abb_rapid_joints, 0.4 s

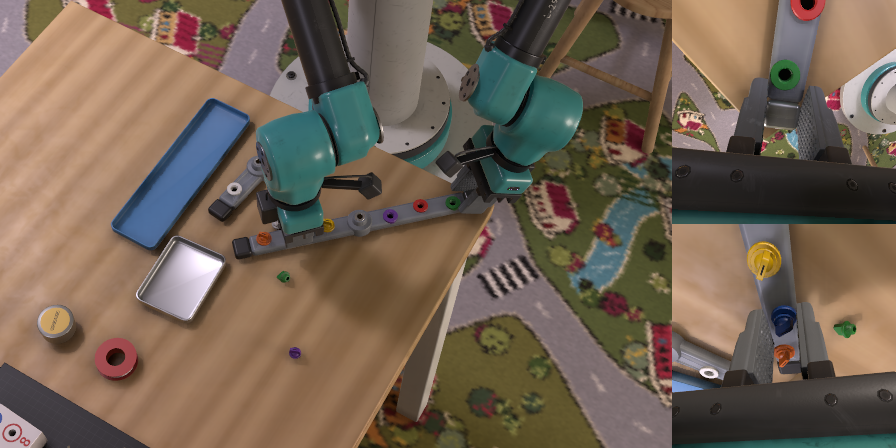R joints -15 63 70 -24 54 96, 764 -75 37, 0 0 -100, 91 42 0, 22. L joints -4 48 98 3 25 -68, 667 159 22, 15 -37 -92, -93 -37 0, 27. Camera 1473 47 1301, -50 -5 -87, -13 99 2
T_ROB_R: MoveAbsJ [-14.9,63.3,70.2,-23.9,54.3,95.7], vmax, fine, tool0;
T_ROB_R: g_MoveTo 22.0;
T_ROB_L: MoveAbsJ [-4.4,48.4,97.6,3.2,25.0,-68.2], vmax, fine, tool0;
T_ROB_L: g_MoveTo 27.2;

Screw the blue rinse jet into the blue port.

T_ROB_R: MoveAbsJ [-14.9,63.2,70.5,-24.2,53.9,47.3], vmax, fine, tool0;
T_ROB_L: MoveAbsJ [-4.3,48.4,97.6,3.6,25.0,-68.6], vmax, fine, tool0;
T_ROB_L: g_MoveTo 0.0;
